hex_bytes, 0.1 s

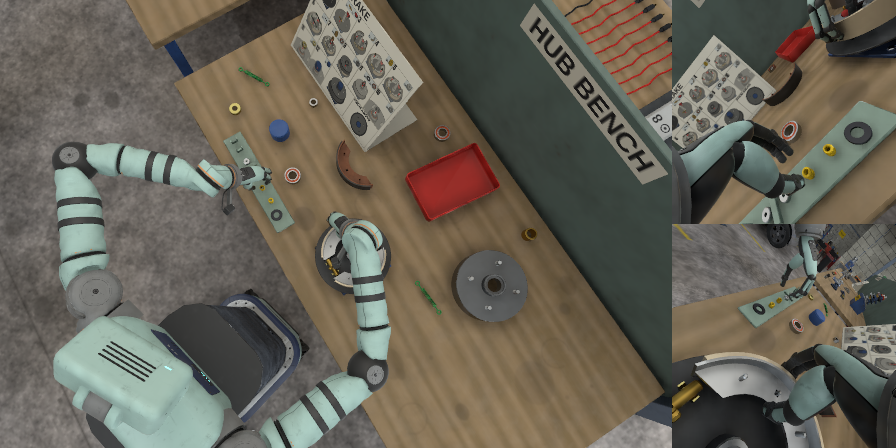R 7 1164 205, 7 99 -11, -53 13 83, 32, tips 12 16 104, 20 61 105, 5 61 106. L -220 1174 342, 0 100 0, -86 -1 -52, 26, tips 13 -20 105, 20 -59 106, 5 -59 106. Base. Camera 1235, 0 98 19, 100 0 0

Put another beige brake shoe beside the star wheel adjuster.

800800800800800800CA1800800800800800800800800800800800800800800800AD5800800800800800800800800800800800800
